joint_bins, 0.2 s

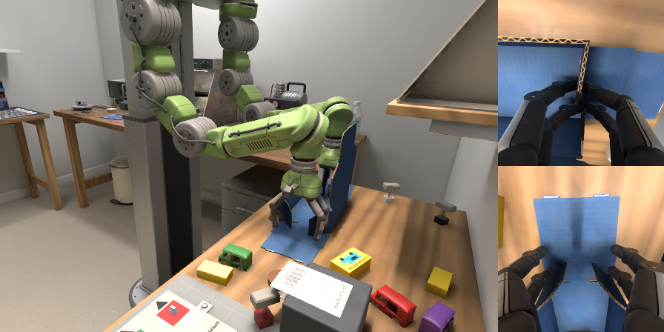R joints -6 1 35 73 126 140 -51, 509 -157 813, 0 0 -100, -100 -5 0, 91, tips 19 -56 147, 18 51 147, -18 50 146, -18 -51 147. L joints -12 -3 42 68 129 135 55, 501 108 807, 1 1 -100, -6 100 0, 0, tips 18 2 142, 18 -11 144, -18 -3 141, -18 10 144. Torso joints 696. Base. Camera 732 -762 1199, -49 80 -34, 85 53 3

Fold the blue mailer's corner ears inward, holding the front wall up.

127 130 127 127 129 127 130 147 128 133 128 128 122 128 128 122 128 128 134 128 128 128 128 128 128 128 128 0 128 128 128 128 128 128 128 128 128 128 128 128 128 128 128 128
